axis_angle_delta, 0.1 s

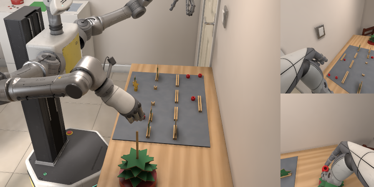R 575 -541 266, 18 42 -89, 86 -51 -7, 8, tips 16 34 134, 17 67 135, 7 49 68, -11 46 61. L 639 330 350, -22 -37 -90, -86 52 0, 104, tips 9 10 133, 25 -112 135, 6 -113 135, -11 -113 131. Base. Camera 749 -1334 893, -16 82 -55, 98 19 -1

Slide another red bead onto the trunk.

right position: 0.8 -3.8 0.6; rotation: -0.04 -0.51 -0.86 7.0; gripper: 0.0; thumb: 0.1 0.8 -0.2; index: 0.1 -0.7 -0.2; middle: 0.0 0.0 0.0; ring: 0.0 0.0 0.0
left position: 0.0 0.0 0.0; index: 0.0 0.0 0.0; middle: 0.0 0.0 0.0
